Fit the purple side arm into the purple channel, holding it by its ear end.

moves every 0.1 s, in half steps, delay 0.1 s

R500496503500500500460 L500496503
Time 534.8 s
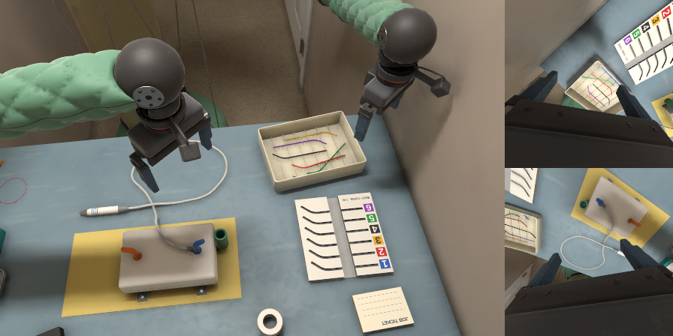C558 R465645344500600500430500429110e340609346 L560665383500600500430500429110e548657500

R508502509500500500460 L501490480489500500500e506484492
R520512519500500500460 L501478445469500499500e512478492
R540532537500496500460 L499448419455500498500e503480483
R559550552500494500460 L492416409449500498500e490484468
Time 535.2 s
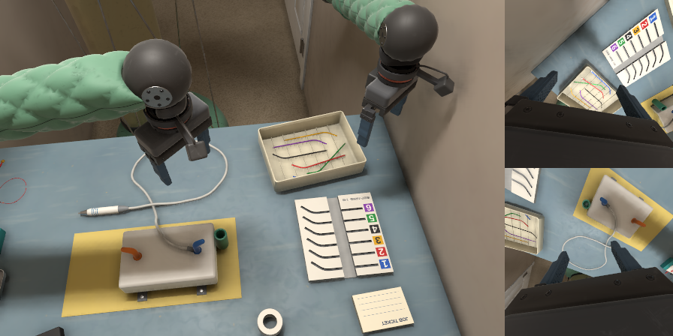C558 R468647347500600500430500429070e342610346 L561662375501599486430491429110e549655500

R575564564500490500460 L488384413452500498500e489476459
R582566568500488500467 L486368432460500498500
R585564571499488499500 L484364444465500497500
R585558574499488499500 L485370451469500499500
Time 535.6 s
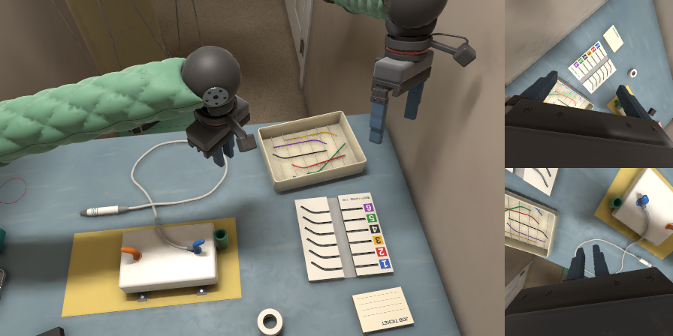C558 R484662360500600501436500423016e357618345 L558638358502590456429470436110e549650494

R586554575499488499500 L487392463475500499500
R590550577500486500500 L490416474480500499500
R593544577500486500500 L495454488489500500500
R595538579499488499500 L497480497
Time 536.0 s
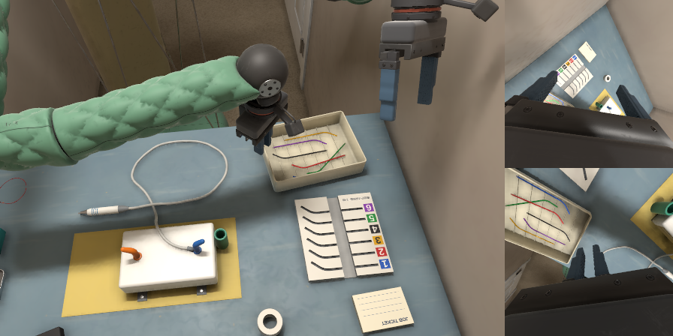C558 R503674376499600500444500417016e378627348 L556617350503581442429460441110e548644487

R595532579499488499500
R593526580500488500500
R582520571500490500500
R568514559499494499500
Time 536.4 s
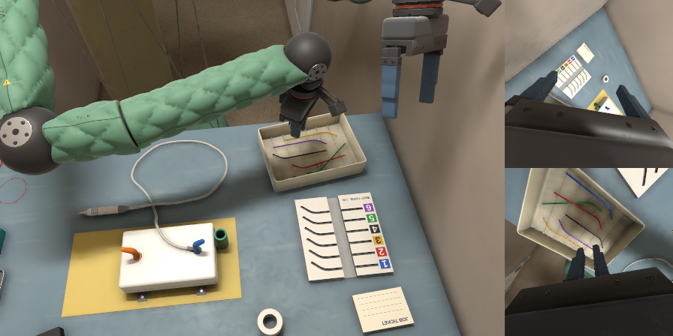C558 R524681392499600500451500413016e401632354 L556617350503581441429460442110e547643486

R549506542
R530502529e540516523
R515500516501498499500 L499496501
R505498506
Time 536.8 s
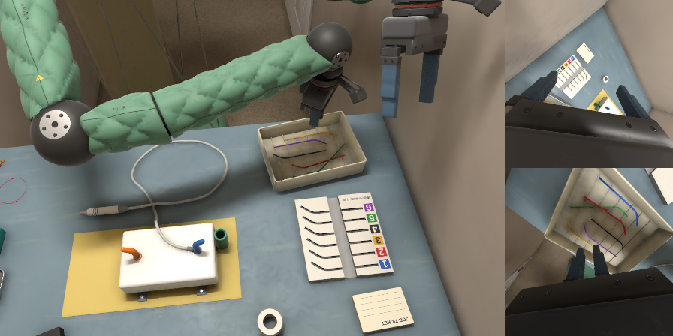C558 R533683400500600500453500412016e413634359 L556616350503581441429460442110e547643486

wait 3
L498496504
hold
R498496504 L498494507
R498494504
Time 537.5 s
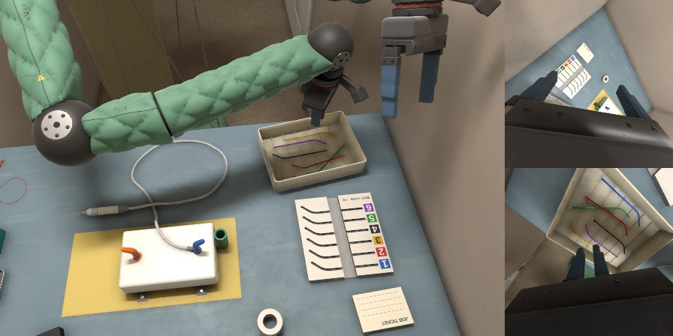C558 R533683400500600500453500412016e414635360 L556616350503581441429460442110e547643486

hold
hold
hold
R510510496
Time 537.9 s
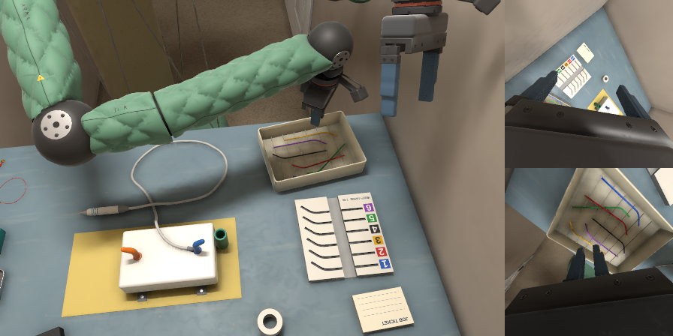C558 R533683400500600500453500412016e414635360 L556616350503581441429460442110e547643486

R522524491497502500500
R525544488 L500496503
R522558491500502500500
R512560495500502500500
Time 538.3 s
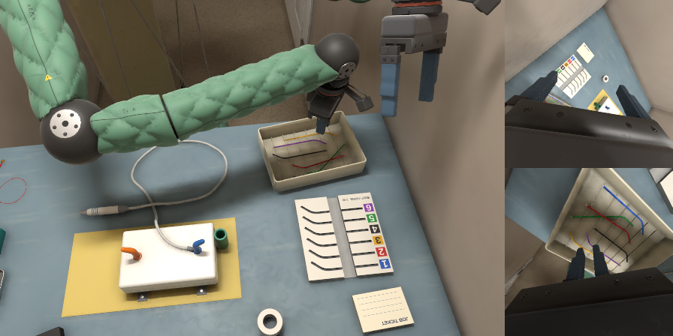C558 R537690398500600500452500412016e416636361 L556616350503581441429460442110e547643486

R504548499
R500532503
R498518504
R500506503
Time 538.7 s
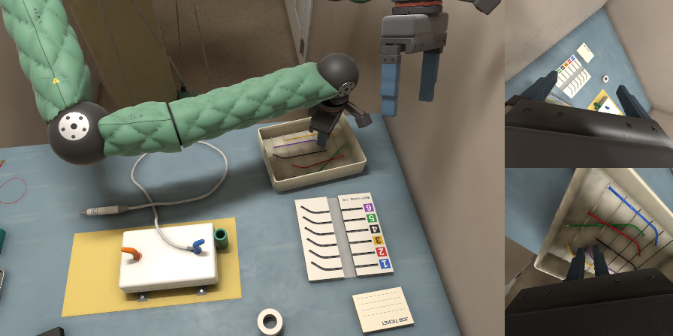C558 R539700397500600500452499412016e417640364 L556616350503581441429460442110e547643486

hold
hold
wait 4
R499498501
R499500501
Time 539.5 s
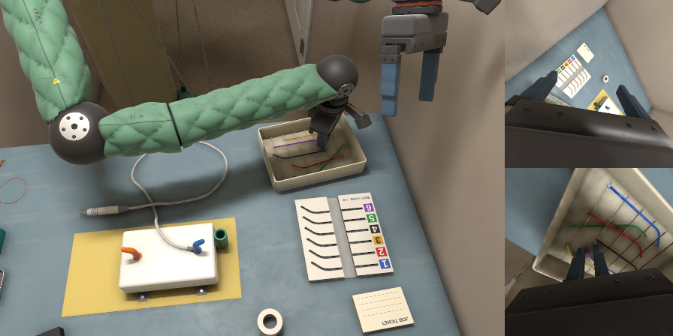C558 R539701397500600500452500412016e417641364 L556616350503581441429460442110e547643486

R499502501
R500502503
R500500503
R500500503
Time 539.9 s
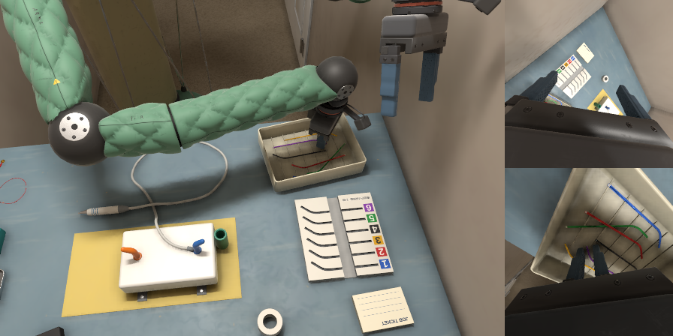C558 R539702397500600500452500412016e417641364 L556616350503581441429460442110e547643486

R499500501
R499496501
hold
hold
R500498503
L498496504
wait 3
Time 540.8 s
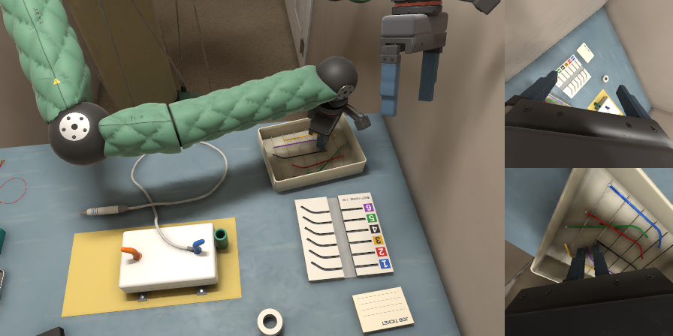C558 R539702397500600500452500412016e417641364 L556616350503581441429460442110e547643486

R500496503500500500484
hold
hold
hold
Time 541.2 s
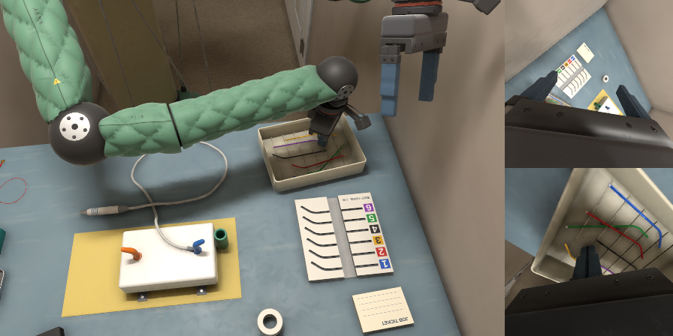C558 R539702397500600500452500412002e417641364 L556616350503581441429460442110e547643486

R499496501
R499490501
R500480503
R500466503
R500456503
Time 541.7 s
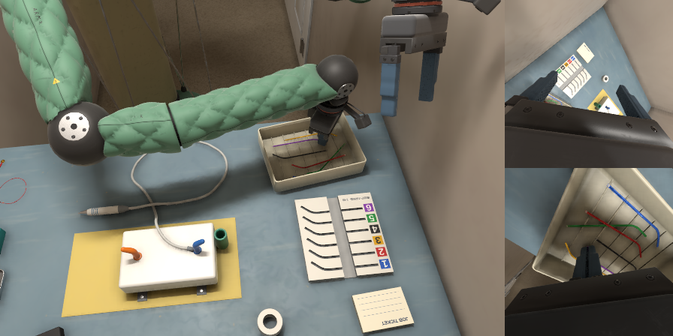C558 R539699397500600500452500412002e417639363 L556616350503581441429460442110e547643486

R499448501
R499446501
R500456503
R500472503
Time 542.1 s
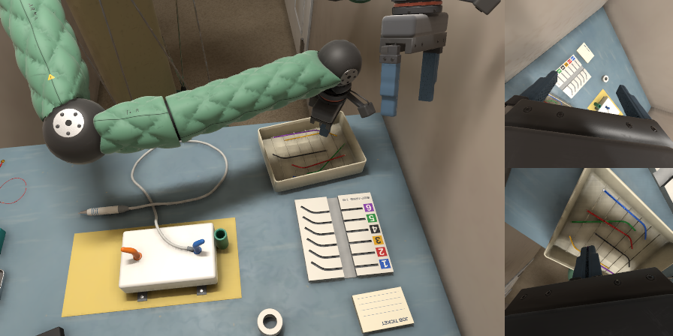C558 R539690397500600500452500413002e417636362 L556616350503581441429460442110e547643486

R499488501
R499494501
hold
hold
R496494490500508500500
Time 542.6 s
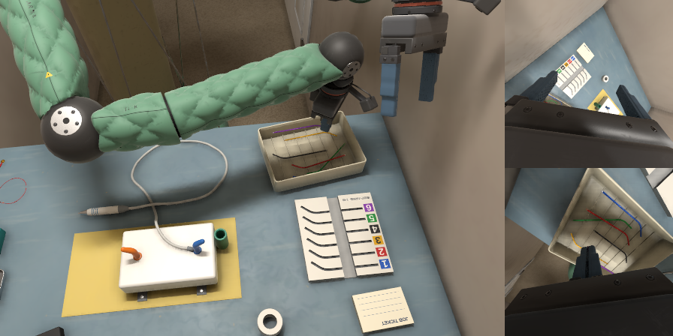C558 R539687397500600500452500412002e418634361 L556616350503581441429460442110e547643486

R491494476500520500500
R489494467499542499500
R487494466499562499500e487522504
R489494467500574500500e488528508
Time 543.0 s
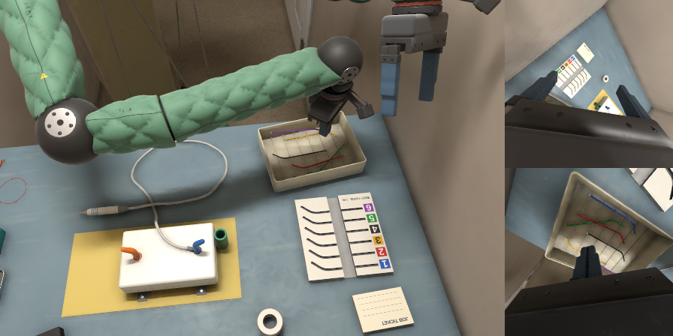C558 R537686391500600499433500425002e414636360 L556616350503581441429460442110e547643486

R488496470500578500500
R488494470499578499500
R488496470499580499500
R490494468499580499500
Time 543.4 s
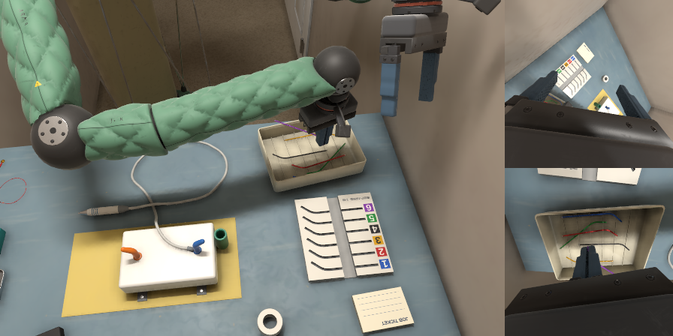C558 R535686385500600500406500467002e411639360 L556616350503581441429460442110e547643486

R490496468499580499500e497526511
R488496470497580500500e497528514
R488496470497580500500
R488496470500580500500
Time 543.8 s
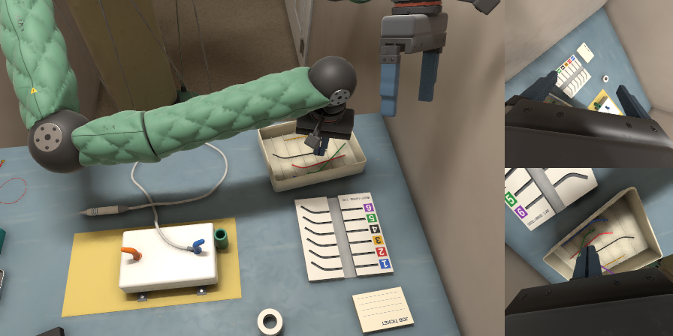C558 R532685377500600498406501533002e407644362 L556616350503581441429460442110e547643486

R490498471500578500500
R490498468497578500500
R488498470497578500500e505524514
R488496470499580501500e505526517
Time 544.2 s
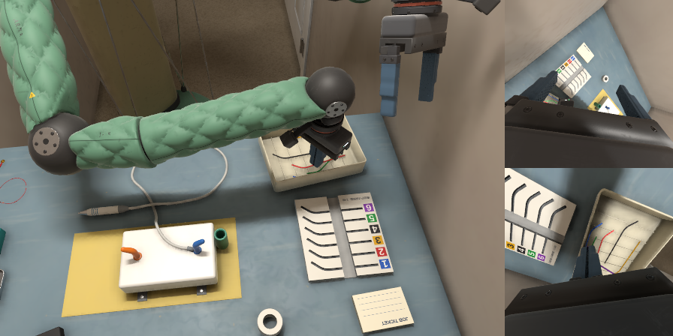C558 R530685371500600498434501575002e405647363 L556616350503581441429460442110e547643486

R490496471499580501500e507518513
R490496471499580501500e503492497
R488496470497578500500e502490496
R488496470499578499500e504504504
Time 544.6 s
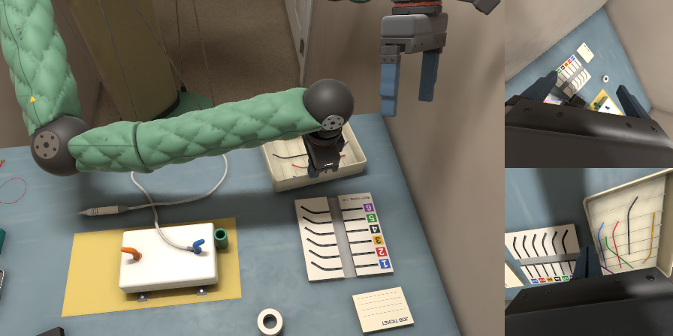C558 R528685364498600498489501599002e404650364 L556616350503581441429460442110e547643486

R487502471500576500500e503494497
R487508463499568501500e502488493
R486518456499558501500
R487538468500534500500
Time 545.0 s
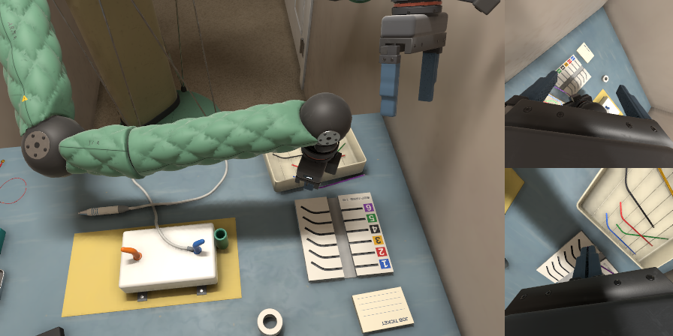C558 R525686356497600499542502591002e401648362 L556616350503581441429460442110e547643486

R492544483
R497538494
R500522500500500500500
R500508503
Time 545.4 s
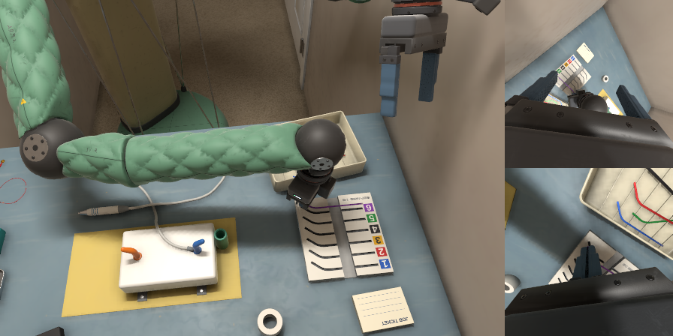C558 R523695350497600500555502583002e399651363 L556616350503581441429460442110e547643486

hold
hold
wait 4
R501496504
hold
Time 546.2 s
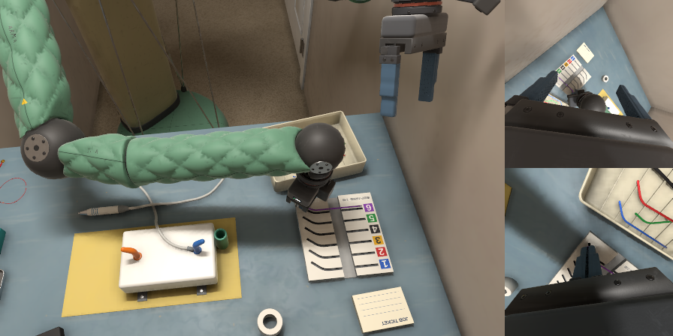C558 R523696350497600500556502583002e399652364 L556616350503581441429460442110e547643486

R501496504
hold
hold
R501498501500502500500
R500500500
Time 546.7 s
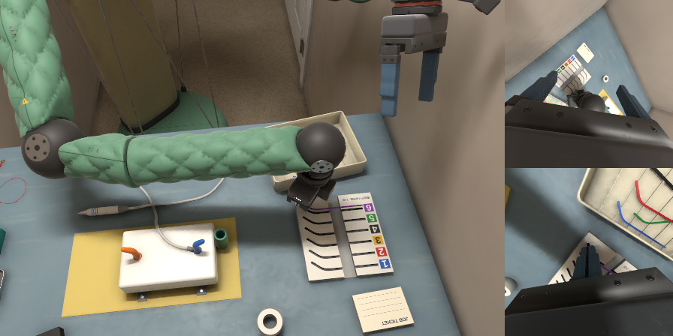C558 R524696351497600500556502583002e400652364 L556616350503581441429460442110e547643486

R499502501499502501500
R500504503
hold
R500500503
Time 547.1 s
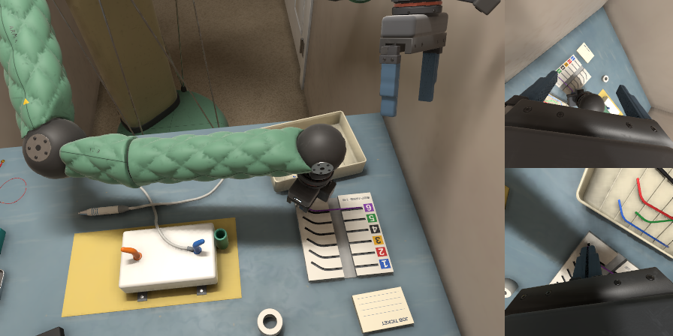C558 R524698351496600500557502582002e400652364 L556616350503581441429460442110e547643486

hold
R499500501
R500498503
hold
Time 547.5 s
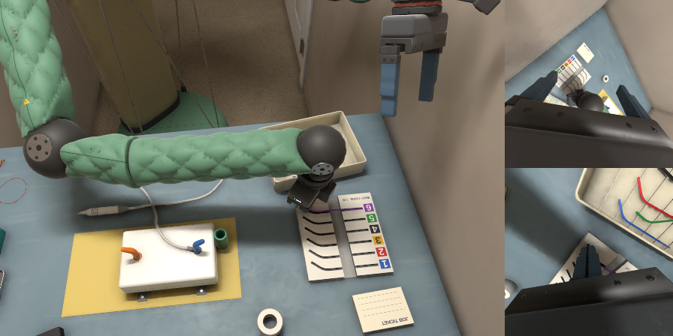C558 R524698350496600500557502582002e400652364 L556616350503581441429460442110e547643486

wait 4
R500498503
R500500503
R500502503
R500502503
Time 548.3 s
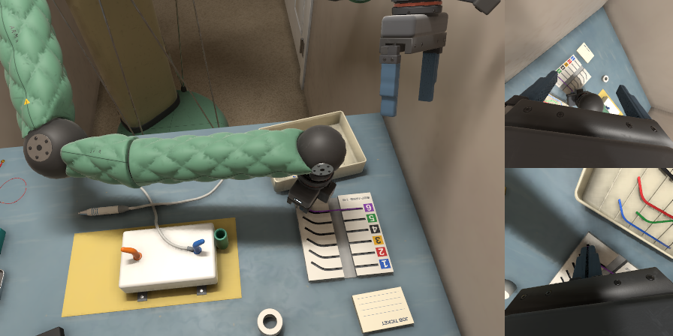C558 R524699351496600500557502582002e400652364 L556616350503581441429460442110e547643486

R500502503
hold
R500498503
R500498503
